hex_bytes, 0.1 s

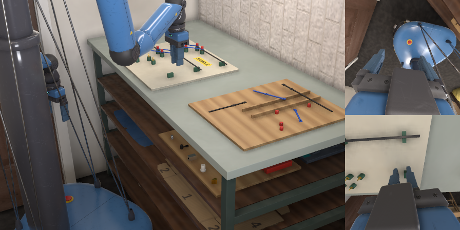R -5 661 1714, 0 100 1, 55 1 -84, 22. L -504 880 1722, 0 100 0, 79 0 -62, 94. Base. Camera 1508, -2 46 89, 100 4 0

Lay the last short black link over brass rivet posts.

81E9578007FD7FB815C2E800800800800800800000800800800
